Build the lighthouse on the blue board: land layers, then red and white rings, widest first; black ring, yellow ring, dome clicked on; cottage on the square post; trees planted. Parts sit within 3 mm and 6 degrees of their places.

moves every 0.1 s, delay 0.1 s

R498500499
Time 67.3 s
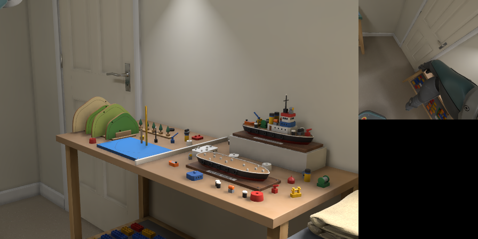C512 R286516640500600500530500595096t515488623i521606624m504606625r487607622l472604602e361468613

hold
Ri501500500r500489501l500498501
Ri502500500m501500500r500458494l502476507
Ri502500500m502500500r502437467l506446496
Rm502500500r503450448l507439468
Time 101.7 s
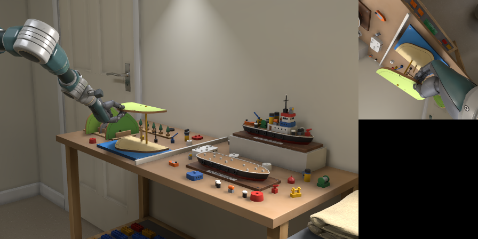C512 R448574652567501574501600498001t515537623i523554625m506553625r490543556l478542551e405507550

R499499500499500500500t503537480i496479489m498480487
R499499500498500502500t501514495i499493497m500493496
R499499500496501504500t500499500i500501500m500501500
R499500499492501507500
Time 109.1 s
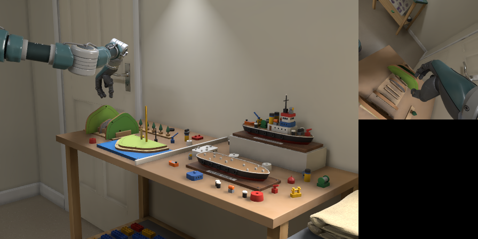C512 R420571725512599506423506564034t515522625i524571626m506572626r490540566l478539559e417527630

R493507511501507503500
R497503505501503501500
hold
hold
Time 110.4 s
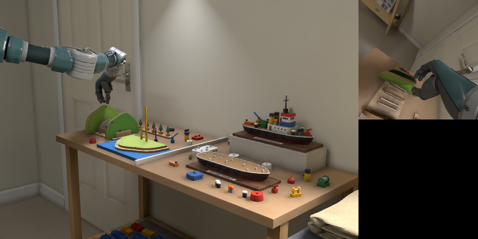C512 R417579731506600506432500573023t515528625i524565626m506566626r490540566l478539559e415530634

R498512500t500505500i500493500m500494500
Rt500505500i500493500m500494500
Rt500505500i500493500m500494500
Rt500506499i500493499m500494499
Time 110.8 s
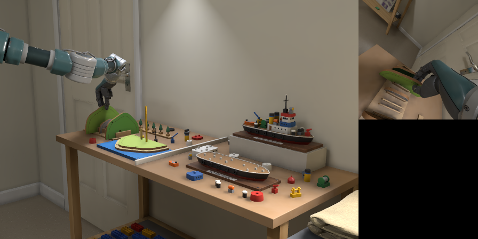C512 R417585732506600506432500573009t515534625i524557626m506558626r490540566l478539559e414533634

Rt500501499i500498499m500494499
Rt502522492i497489495m499491495r500500499l501500499
Rt505541478i494480490m498483489r500500497l501500497
Rt509552464i493473485m498477483
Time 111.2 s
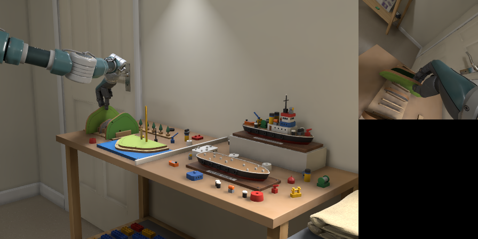C512 R417585732506600506432500573004t515535625i524554626m506554626r490540566l479539559e414533634

Rr500500497l501500497
Ri491473485m497476484r500500497l501500498
Rl501500498
R499498499i492472484r500500497l500500498
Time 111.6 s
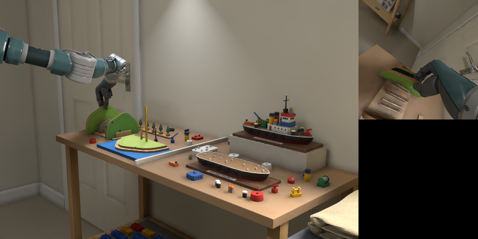C512 R416585732506600506432500573001t515538624i524554626m506554625r490540562l479539556e414533634

R499490499
R499479500r500501497l500500498
R499461500
R500450498500499498500
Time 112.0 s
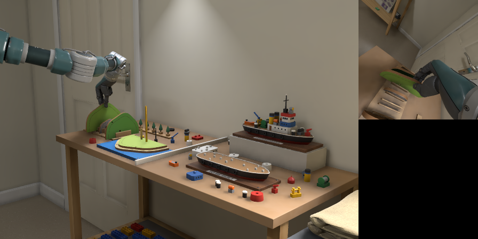C512 R417581732506600506432500573001t515538624i524553626m506554625r490540559l479539553e414532634

R503447491500496493500r499501499l500501499e508472494
R506454483499493489500
R508465477499490486500
R509476475498489485500t509549466m498475483r500501499l500501499
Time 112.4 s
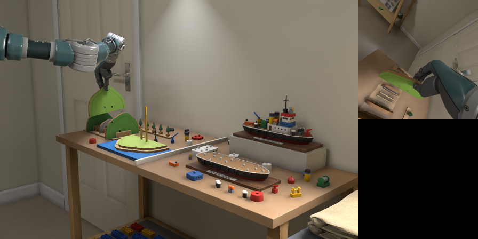C512 R419561728515599506429506570001t515538624i524554626m506554625r490541557l479540552e418521631

R510481474498489484500
R510481475498488483500
R509481474498488483500
R509481474498488484500
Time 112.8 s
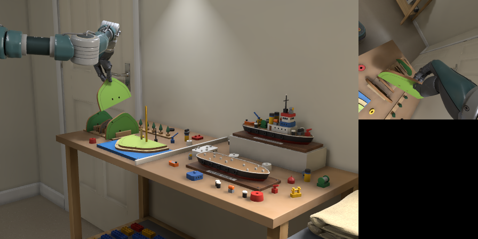C512 R424552718536593509422525557001t515538624i524553626m506554625r490542556l478541551e421516623

R510481474498489484500
R510481474499489484500
R510482474498489484500e503489476
R510484474498488484500e502489475
